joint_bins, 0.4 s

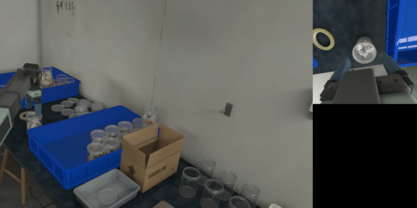R joints -47 100 90 133 0 -100 47, 538 518 148, 0 0 -100, 0 -100 0, 94. Camera -34 -773 852, 70 58 -41, 68 -72 14

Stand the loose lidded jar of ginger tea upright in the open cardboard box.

128 123 128 128 128 133 128 255
